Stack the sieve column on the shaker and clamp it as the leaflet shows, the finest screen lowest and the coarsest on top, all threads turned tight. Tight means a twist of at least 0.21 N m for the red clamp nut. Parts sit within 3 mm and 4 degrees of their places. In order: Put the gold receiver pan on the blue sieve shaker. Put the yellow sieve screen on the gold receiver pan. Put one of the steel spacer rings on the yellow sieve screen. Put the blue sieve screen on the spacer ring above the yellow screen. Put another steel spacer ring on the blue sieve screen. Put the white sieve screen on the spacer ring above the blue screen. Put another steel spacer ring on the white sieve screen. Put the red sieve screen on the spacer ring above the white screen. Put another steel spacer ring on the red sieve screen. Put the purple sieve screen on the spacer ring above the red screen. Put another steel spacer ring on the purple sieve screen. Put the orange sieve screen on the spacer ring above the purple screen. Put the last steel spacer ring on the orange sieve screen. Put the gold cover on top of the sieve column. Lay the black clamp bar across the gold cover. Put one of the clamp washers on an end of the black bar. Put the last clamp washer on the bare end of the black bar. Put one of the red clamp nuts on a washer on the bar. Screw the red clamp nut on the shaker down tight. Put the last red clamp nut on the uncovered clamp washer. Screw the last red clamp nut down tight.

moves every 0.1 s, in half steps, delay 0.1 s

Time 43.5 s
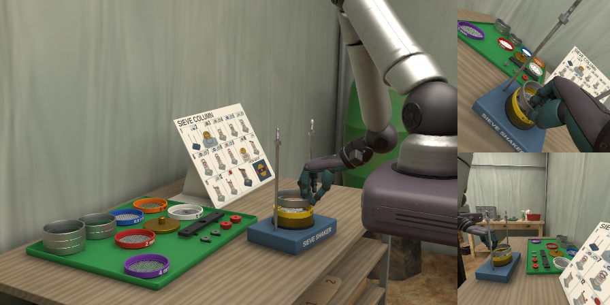C513 R550609589476596511412473539001t515538624i521554626m504553624r488554622l473551609e566483564

R500514497
R500514497
R502514499
hold
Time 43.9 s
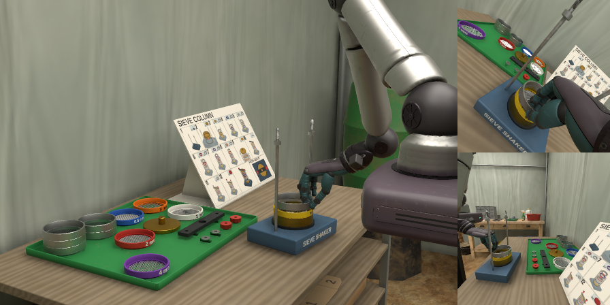C513 R549612588475596511412473539001t515538624i521554626m504553624r488554622l473551609e566486566

hold
Rt498510497r500498499
hold
hold
Rt499505498i500495498r500498499
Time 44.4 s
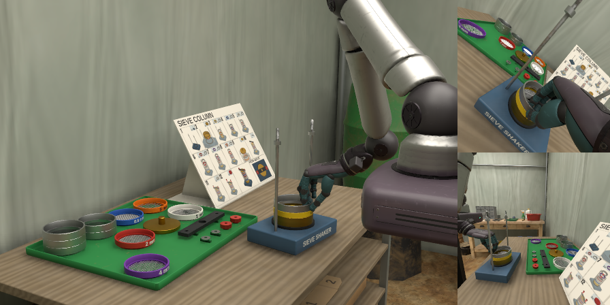C513 R550613589475596511412472539001t515537625i521555626m504553624r487554622l473551609e566487567

Rt501500500i500499500r500499500
Rt500498500i500502500m500502500r500502500l500502500
Rt500496500i500504500m500505500r500504500l500505500
Rt499492499i500513500m500508500r500507500l500511500
Rt500494500i500509499m500507501r500508500
Rt500497500i500503499m500505501l500506500
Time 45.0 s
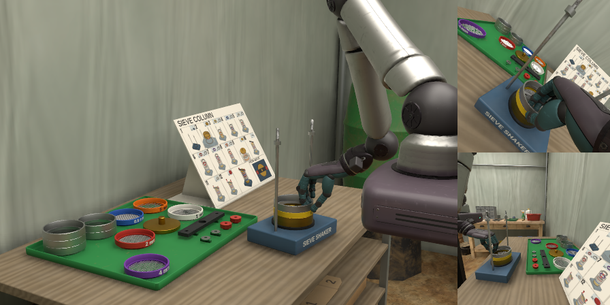C513 R550613588475596511412472539015t515532624i521563626m504559624r487560622l473559609e566487567

Rl500505500
Rt500501500i500498500
hold
hold
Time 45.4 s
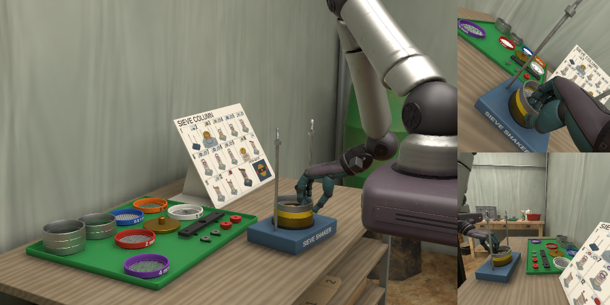C513 R550613589475596511412472539017t515530624i521563626m504562625r487564622l473565609e566487567

R500486497
R499470498
R494446502
R483428508
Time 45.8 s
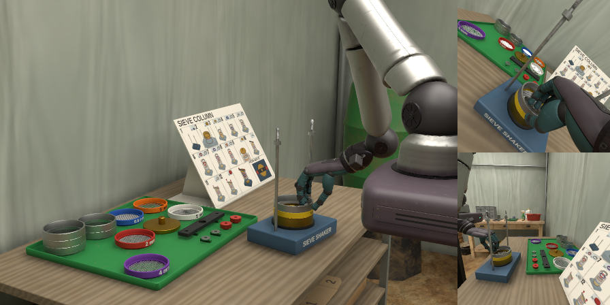C513 R549609589475596511412472539017t515531624i521563626m504562625r487564622l473565609e566483565

R457420519500502500500
R428420531500504500500t500499500i500501500m500502501r500501500l500502500
R404430542499506498500
R389440548500508497500
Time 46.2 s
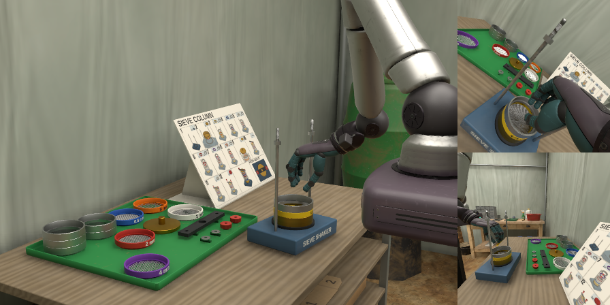C513 R540597593475596511413473540019t515530624i521564626m504564626r487565622l473567609e566473552

R378452551500508497500t500499500m500501500
R374460552500508497500
R370466550499510498500
R369470545499510498500
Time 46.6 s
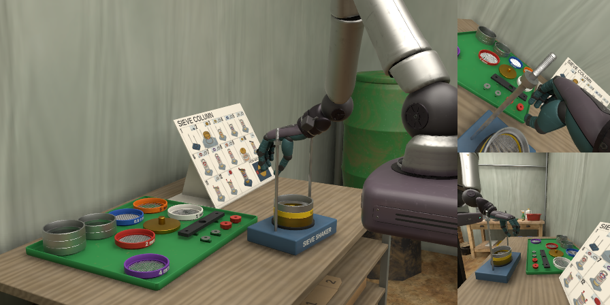C513 R523591600477597511414475544020t515529624i521564626m504565626r487565622l473567609e563470546

R366478538499510498500
R364488532499510498500
R364506524500510497500
R364522519500510497500
